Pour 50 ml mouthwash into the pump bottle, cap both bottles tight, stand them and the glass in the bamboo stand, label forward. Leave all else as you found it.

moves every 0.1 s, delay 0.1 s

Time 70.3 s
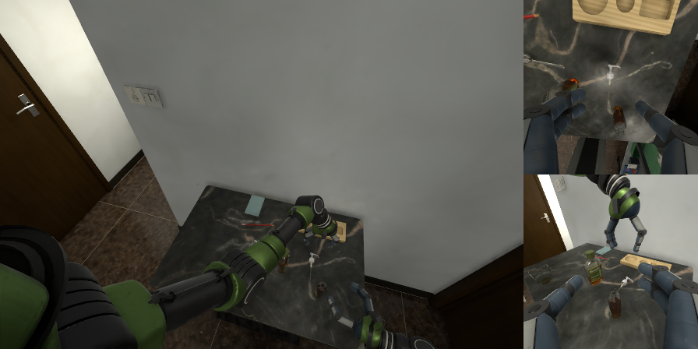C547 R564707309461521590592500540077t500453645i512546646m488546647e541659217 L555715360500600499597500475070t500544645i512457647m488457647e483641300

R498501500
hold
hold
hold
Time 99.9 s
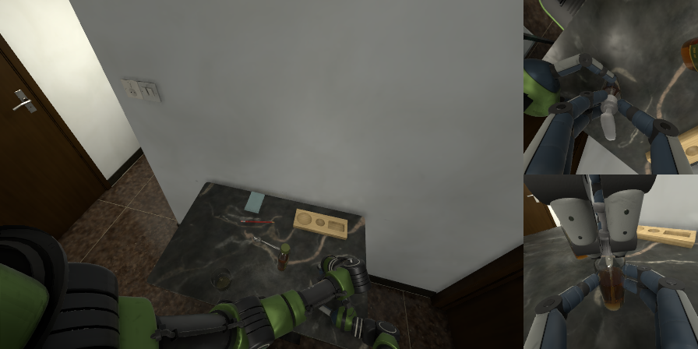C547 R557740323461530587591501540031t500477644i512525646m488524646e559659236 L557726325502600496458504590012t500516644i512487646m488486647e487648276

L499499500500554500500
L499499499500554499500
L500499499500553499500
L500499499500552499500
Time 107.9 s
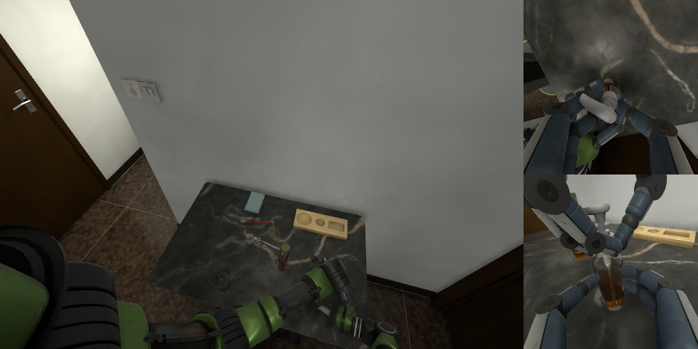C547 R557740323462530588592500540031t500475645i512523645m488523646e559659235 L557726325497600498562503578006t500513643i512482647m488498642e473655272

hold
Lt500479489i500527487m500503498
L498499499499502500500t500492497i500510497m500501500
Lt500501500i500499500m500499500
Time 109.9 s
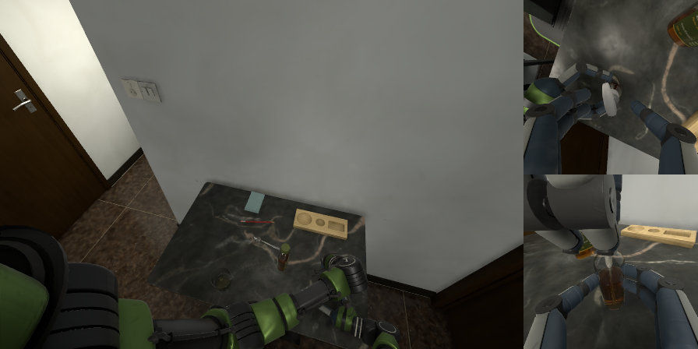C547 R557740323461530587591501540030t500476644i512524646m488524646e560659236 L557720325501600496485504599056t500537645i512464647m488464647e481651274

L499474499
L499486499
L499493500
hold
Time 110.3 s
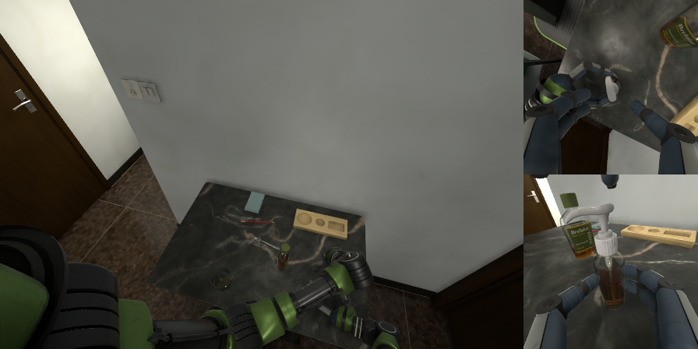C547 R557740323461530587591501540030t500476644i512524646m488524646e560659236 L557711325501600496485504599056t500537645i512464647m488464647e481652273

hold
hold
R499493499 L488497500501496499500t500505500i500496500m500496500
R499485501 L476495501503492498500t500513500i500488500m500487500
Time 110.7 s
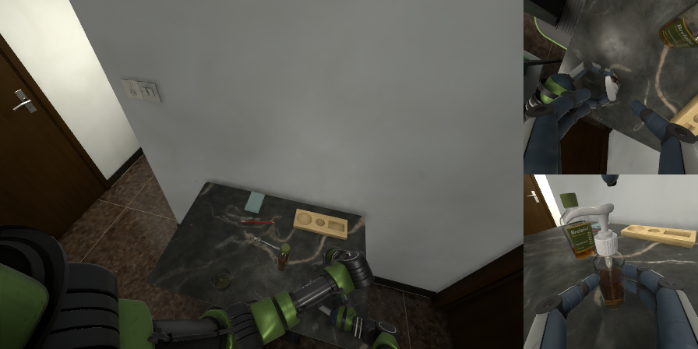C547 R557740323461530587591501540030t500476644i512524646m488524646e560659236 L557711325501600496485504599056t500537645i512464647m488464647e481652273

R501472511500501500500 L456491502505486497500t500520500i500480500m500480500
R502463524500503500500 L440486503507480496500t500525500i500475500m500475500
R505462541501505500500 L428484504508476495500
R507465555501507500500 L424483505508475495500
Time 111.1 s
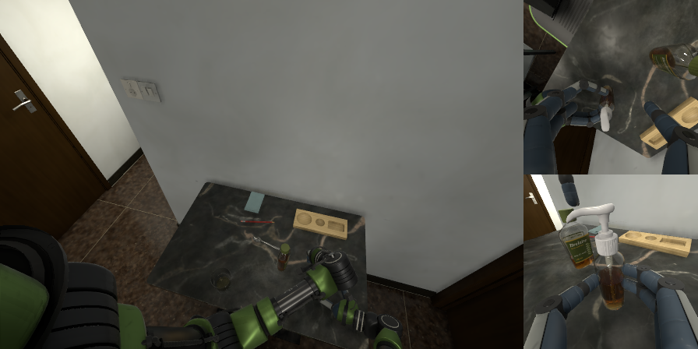C547 R558731328463531588592501539030t500477644i512524646m488524646e556660232 L541708326505600503467499594103t500560646i512441647m488441647e470656269

R509468564501509500500 L424483505508475495500
R509469567501509500500 L425483505509474495500
R509469566501510500500 L424483504509474495500
R509469566501510501500 L424482503509474495500
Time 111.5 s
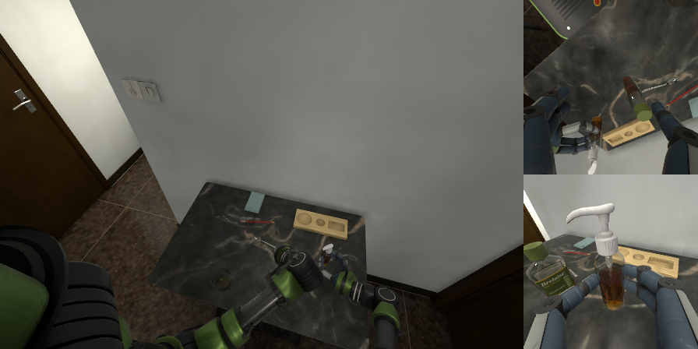C547 R562720350472530591596500529030t500477644i512524646m488524646e559659238 L516702329510598515440494580114t500566645i512435647m488435647e452660260

R509468565501510501500 L424482503509474495500
R508468565501510500500 L424481503510474496500
R508468565500511500500 L425482502510473496500
R508467565500511500500 L425481502510473496500
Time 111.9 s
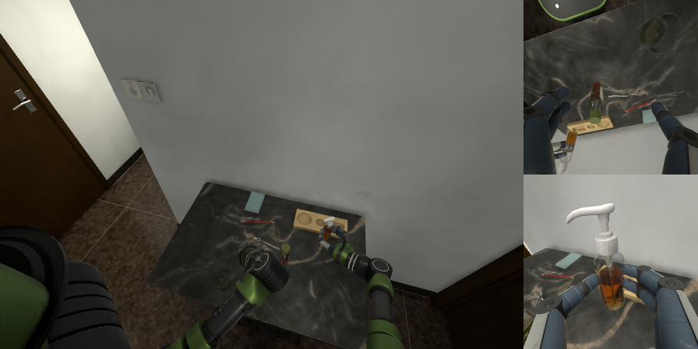C547 R566710373483529594598501518030t500477644i512524646m488524646e563656250 L490695331510595529418492557114t500566645i512435647m488435647e437659249

R508467565500512500500 L426482501510473496500
R508468562500511500500 L429482501510474496500
R506473550499509500500 L442485500508479497500
R504479536499507500500 L457489500506484499500
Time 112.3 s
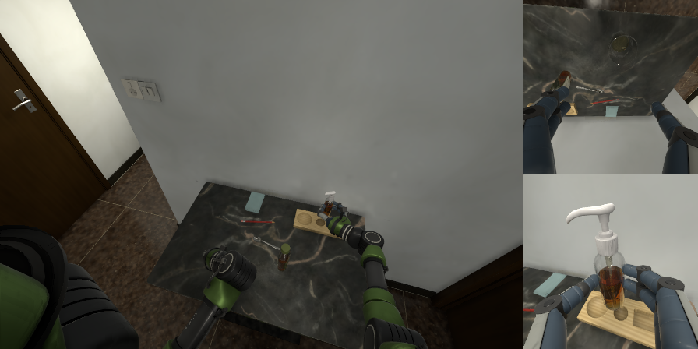C547 R569699396495529595600501505030t500477644i512524646m488524646e565651265 L465689332504591541404492527114t500566645i512435647m488435647e430656236

R502488519 L476494500504491500500
R501494508
hold
hold
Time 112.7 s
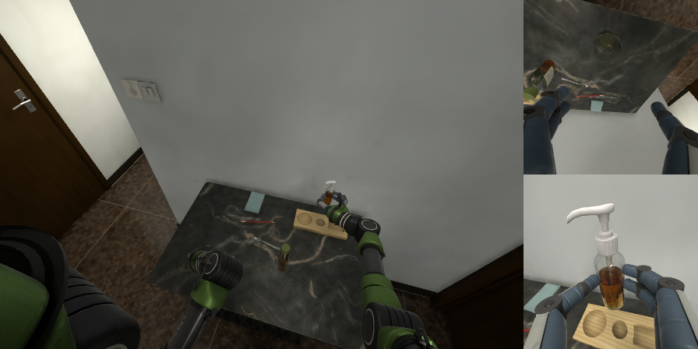C547 R570695403500530595600501500030t500477644i512524646m488524646e566647272 L456687332501589545402492517114t500566645i512435647m488435647e431655230

hold
hold
hold
R500499498
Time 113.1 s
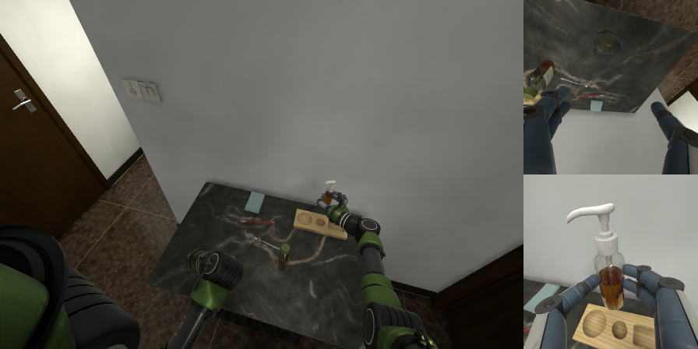C547 R570695403500530595600501500030t500477644i512524646m488524646e566647272 L456687332500589546402492517114t500566645i512435647m488435647e431655230

hold
L501499499
hold
R500499499
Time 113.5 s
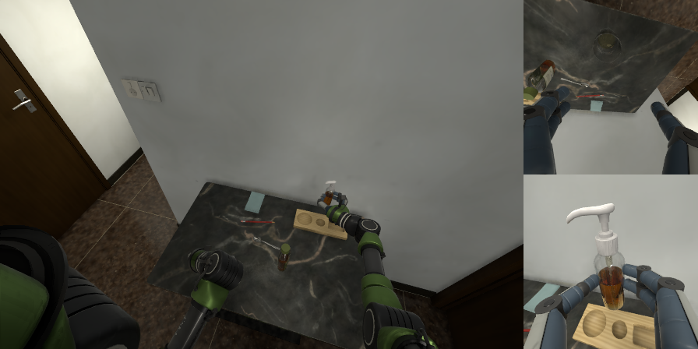C547 R570695403500530595600501500030t500477644i512524646m488524646e566647272 L456687332500589545402492517114t500566645i512435647m488435647e431655231

hold
R500499499 L499500499
R500502499e500504500 L499503499e501504501
R500509499e500510500 L500509499e501510501
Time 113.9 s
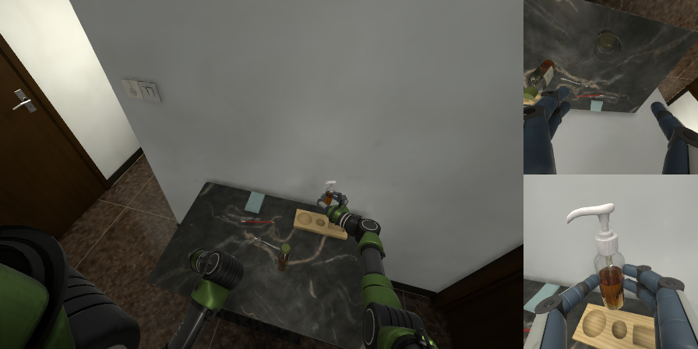C547 R570695403500530595600501500030t500477644i512524646m488524646e566647272 L456687332500589546402492517114t500566645i512435647m488435647e431655231

R500517499e500518500 L500517499e501519501
R500524499i500473489e500523501 L500525499e501524501
R500530499e501525503 L500531499e500526500
R500531499e501525503 L500532499e500527500
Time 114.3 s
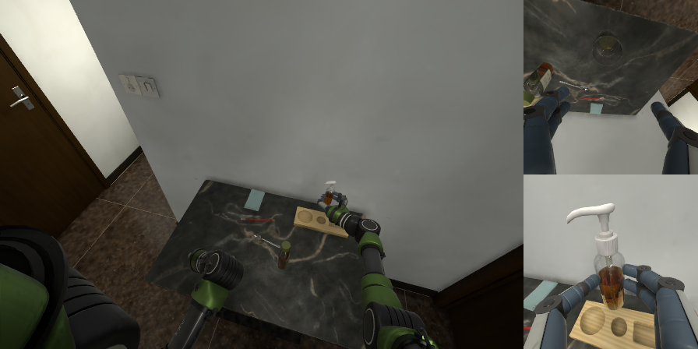C547 R570695403500530595600501500030t500477644i512524646m488524646e566645272 L456687332500589545402492517114t500566645i512435647m488435647e431654231

R500530499e500525502 L500530499e500527500
R500527499e500526501 L500527499e501527501
R500525499e500527500 L500526499e501527501
R500525499e500527500 L500526499e501527501
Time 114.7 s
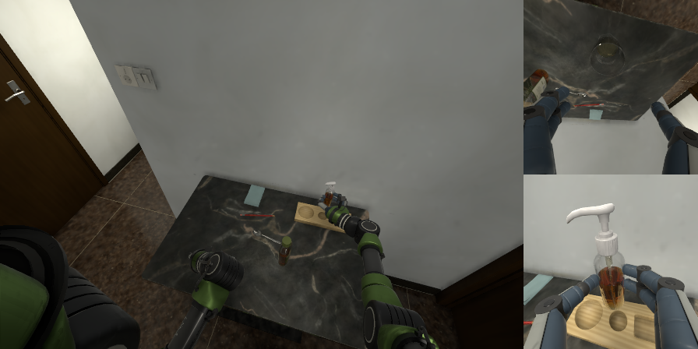C547 R570697403500530595600501500030t500477644i512524646m488524646e566645273 L456688332500589545402492517114t500566645i512435647m488435647e431654230

R499526499e500527500 L499527499e501527501
R499526499e500527500 L499526499e501527501
R499526499e500526501 L500527499e501527501
R500525499e500526500 L500525499e501527501
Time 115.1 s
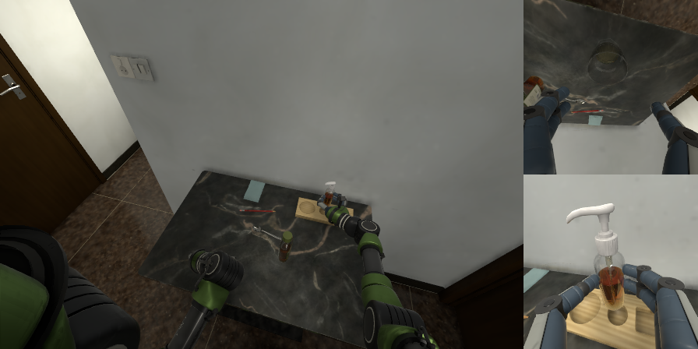C547 R570697403500530595600501500030t500477644i512524646m488524646e566645273 L456688332500589545402492517114t500566645i512435647m488435647e431654230

R500522499e499527499 L500523499e501527501
R500516499e499526497 L500517499e501525502
hold
L500503499
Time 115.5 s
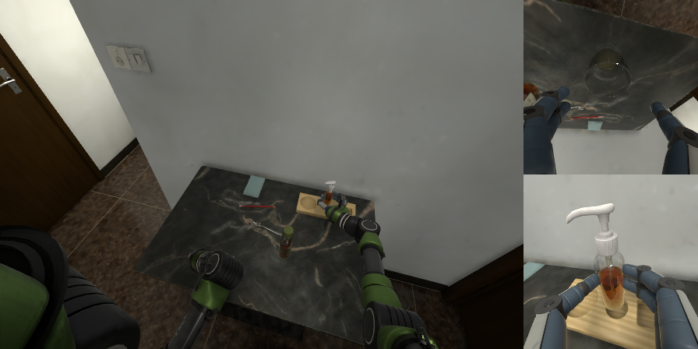C547 R570695403500530595600501500030t500477644i512524646m488524646e566646273 L456687332500589546402492517114t500566645i512435647m488435647e431654231

hold
hold
R500500499
hold
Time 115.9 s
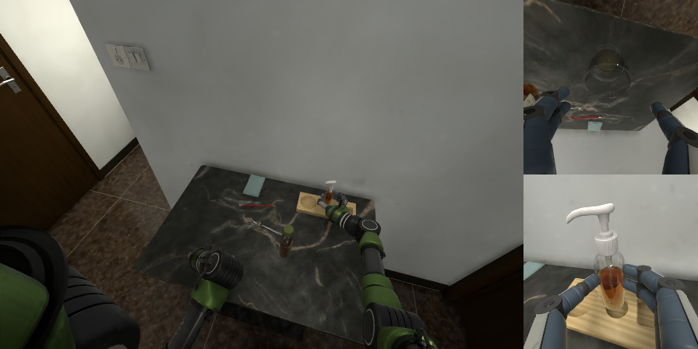C547 R570695403500530595600501500030t500477644i512524646m488524646e566647272 L456687332500589546402492517114t500566645i512435647m488435647e431655231

Rt500530486i500475490m500476492 Lt500497500i500503500m500503500
R500502499t500528488i500476491m500478493 L500505499t500495500i500504500m500504500
R500505499500501499500t500526489i500478492m500480493 L500512499t500495500i500504500m500504500
R501510499t500525489i500479492 L500523500t500495500i500504500m500504500
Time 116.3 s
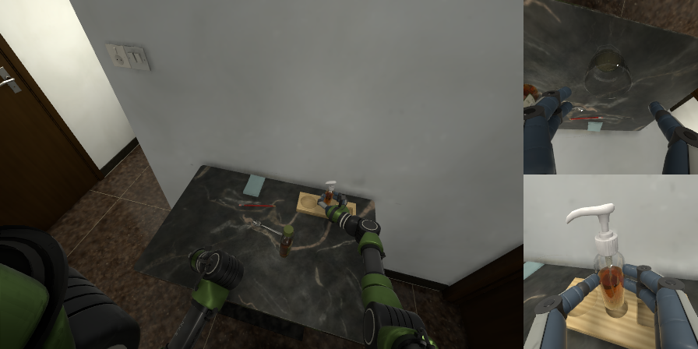C547 R570695403500530595600501500031t500477644i512524646m488524647e566647272 L456688332500589546402492517107t500563646i512438647m488438647e431655231

R501515499t500524490m500481494 L501532501t500495500i500504500m500504500
R501517499i500480493m500482494 L501535501t500495500i500504500m500504500
R500517499t500523491 L501532500t500495500i500504500m500504500
R500513499 L500523499t500495500i500504500m500504500
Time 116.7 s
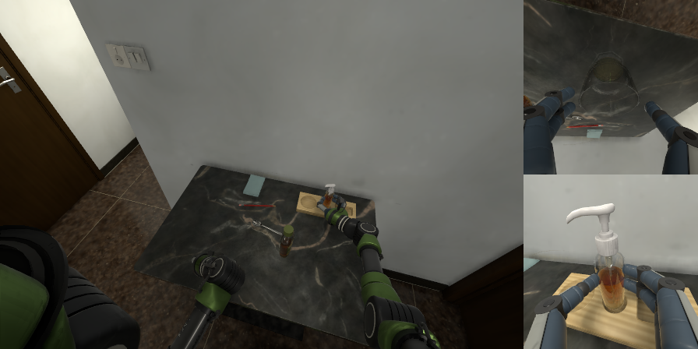C547 R571700403501530595600500499031t500477644i512525646m488524647e566645275 L457697333500589545402492517098t500558646i512442647m488442647e431655230

R499509498t500522491i500481493 L500515499t500495500i500505500m500504500
R500503499 Lt500495500i500505500m500504500
L500503499t500495500i500505500m500505500
Lt500495500i500505500m500505500
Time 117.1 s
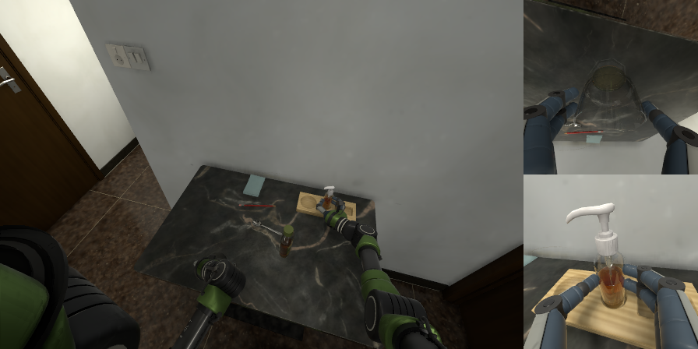C547 R571704403501530595600500499031t500476644i512525646m488524647e567643278 L457704333500589546402492517086t500551645i512448647m488447647e430655230

Lt500495500i500505500m500505500
Lt500495500i500505500m500505500
Lt500495500i500505500m500505500
Lt500495500i500505500m500505500
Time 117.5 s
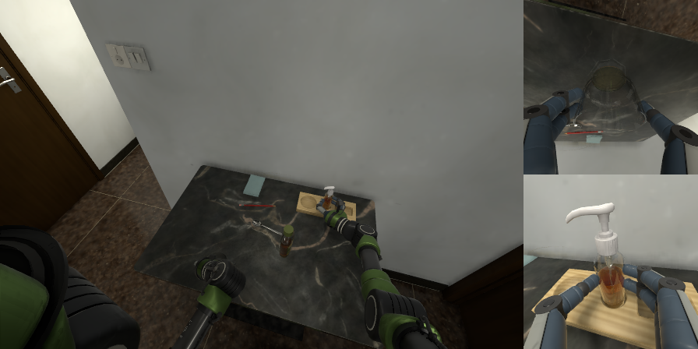C547 R571704403501530595600500499031t500476644i512525646m488524647e567643278 L457704333500589546402492517076t500546645i512453647m488453647e431655230

Lt500501500i500501500m500505500
Lt500501500m500505500
Lt500491499i500506500m500505500
Lt500480497i500514499m500511499
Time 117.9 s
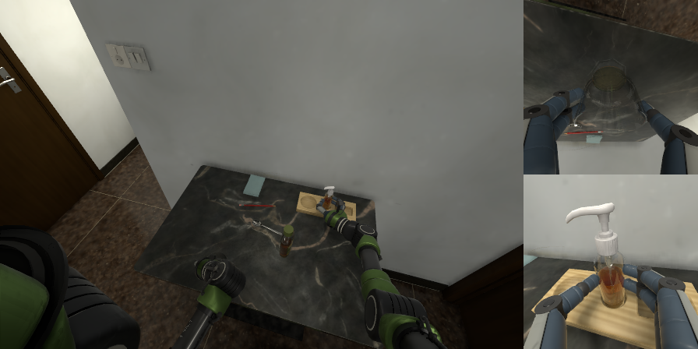C547 R571704403501530595600500499031t500476644i512525646m488524647e567643278 L457704333500589546402492517073t500545646i512454647m488456647e431655230

Lt500472495i500520498m500518498
Lt500475495m500519497
Lt500474495i500522497m500521497
R500500499500501500500t500512496i500489497m500490497
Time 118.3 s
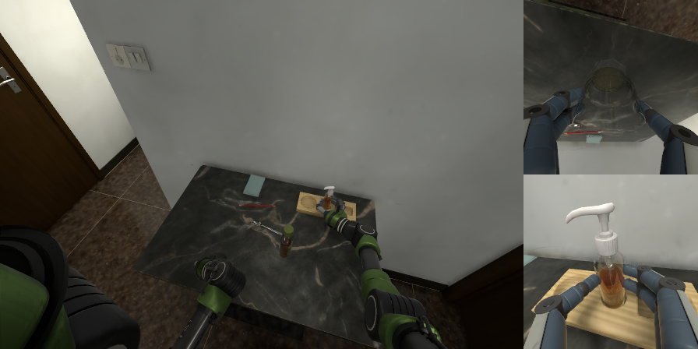C547 R571704403501530595600500499031t500476644i512525646m488524647e567643278 L457704333500589545402492517068t500541645i512455647m488457647e431655230

Rt500501500i500499500m500499500
Rt500499500i500501500m500501500
Rt500498500i500503500m500503500
Rt500497500i500503500m500503500
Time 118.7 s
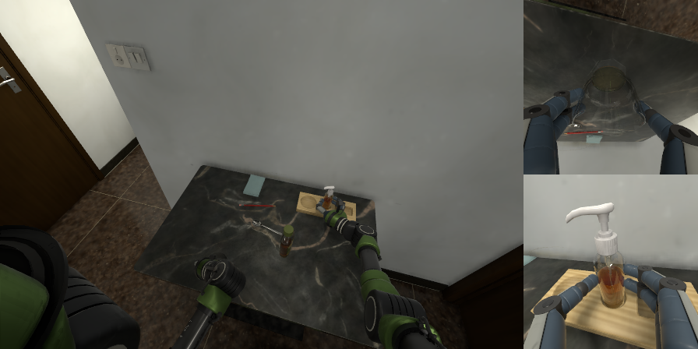C547 R571704403502530595600500498035t500474644i512526646m488526647e567643278 L457704333500589545402492517068t500541645i512455647m488457647e431655230

Rt500493500i500507500m500508500
R500499499t500485501i500513500m500514500
Rt500488501i500511500
R499498496t500492501 L500496499
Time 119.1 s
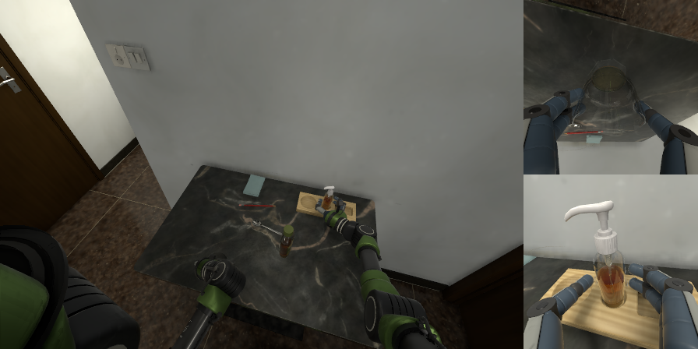C547 R571704403502530595600500498055t500464645i512536647m488536647e567643278 L457704333500589545402492517068t500541645i512455647m488457647e430655230

R500496491t500497500 L500490499
R500492481m500501500 L503482503500501500500
R502486469499500501500 L511474512500504499500
R505478457495501503500 L522473523500508499500
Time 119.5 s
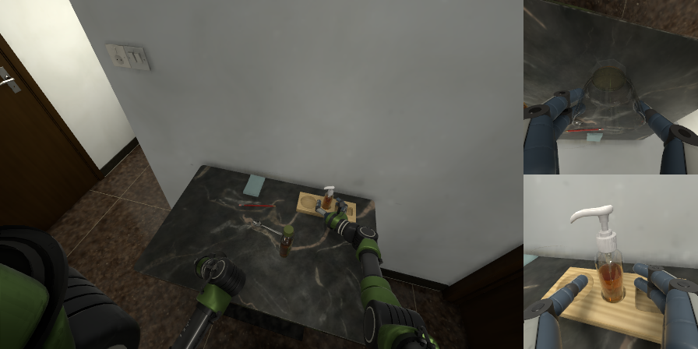C547 R571703399502531595600500498064t500459645i512540646m488541647e566646273 L457700334501589545402492517068t500541645i512455647m488457647e431655230

R512469451488504507500 L533479535500512499500
R519462448482507509500 L541488544500515499500
R522458448477510511500 L545493550500516499500
R523457447475512510500 L547495552500517499500
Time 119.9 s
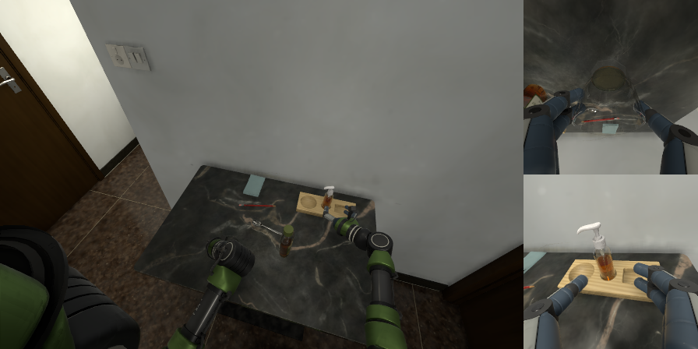C547 R575692383503545589599508493065t500459645i512540646m488541647e562656253 L469694346508589544405493531068t500541645i512455647m488457647e436658241

R522456446474513510500 L548494551500517499500
R521455445474514509500 L549494551500517499500
R521455445473515509500 L549493550501518499500
R520456446473516508500 L550494549501518499500
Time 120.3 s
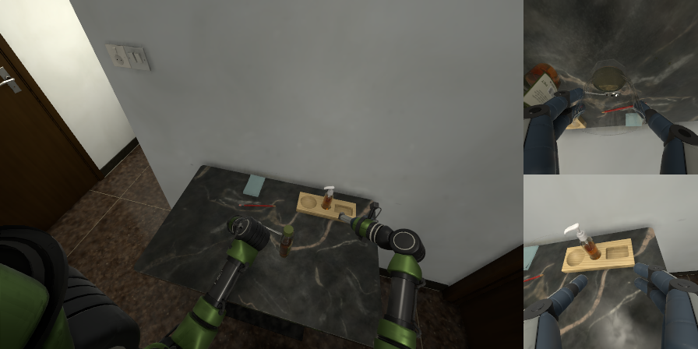C547 R581680366508567573596514477065t500459645i512540646m488541647e559658243 L484693362517590541412494548068t500541645i512455647m488457647e447660258

R519457447473517508500 L551494548501518499500
R517460452476516507500 L553495547501517499500
R513468462481513505500 L555495545501517499500
R508478474486509503500 L556495543501517499500
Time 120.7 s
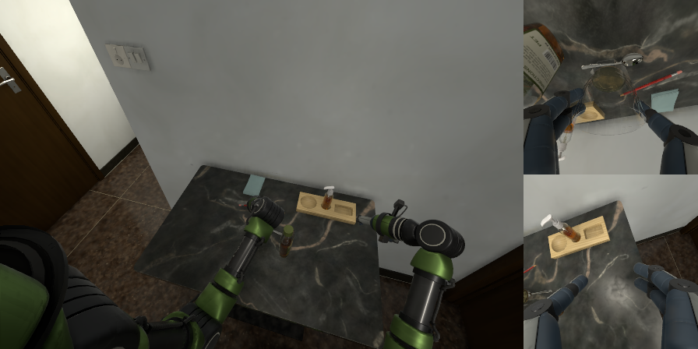C547 R589664345512589545587512452065t500459645i512540646m488541647e561658244 L505691381526589537426494567068t500541645i512455647m488457647e457658274

R504488486 L557495541501517500500
L558495539501517500500
L559497537501517500500
L560500536501517500500
